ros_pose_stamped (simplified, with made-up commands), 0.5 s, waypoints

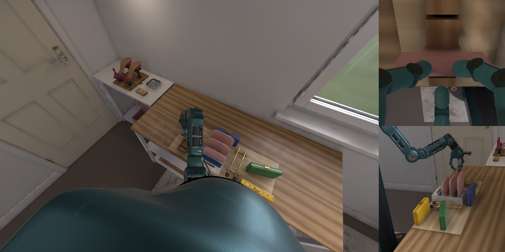R 491 244 901, 0 0 -100, -57 -82 0, 29, tips 0 -22 153, 20 11 152, -20 11 152. Base. Camera 94 33 1620, 50 26 -83, 45 -89 0
pose: {position: {x: 0.4909, y: 0.2445, z: 0.9014}, orientation: {x: 0.954, y: -0.298, z: 0.000, w: 0.000}}
gripper: {position: 0.0286}
thumb: {thumb_x: 0.0000, thumb_y: -0.0221, thumb_z: 0.1526}
index: {index_x: 0.0197, index_y: 0.0114, index_z: 0.1521}
middle: {middle_x: -0.0199, middle_y: 0.0115, middle_z: 0.1522}
base: {forward: 0.0000, left: 0.0000, turn_left: 0.000}

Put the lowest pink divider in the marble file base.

pose: {position: {x: 0.4906, y: 0.2432, z: 0.8742}, orientation: {x: 0.954, y: -0.298, z: 0.000, w: 0.000}}
gripper: {position: 0.0191}
thumb: {thumb_x: 0.0000, thumb_y: -0.0171, thumb_z: 0.1526}
index: {index_x: 0.0157, index_y: 0.0094, index_z: 0.1521}
middle: {middle_x: -0.0159, middle_y: 0.0095, middle_z: 0.1522}
base: {forward: -0.0001, left: 0.0000, turn_left: 0.000}
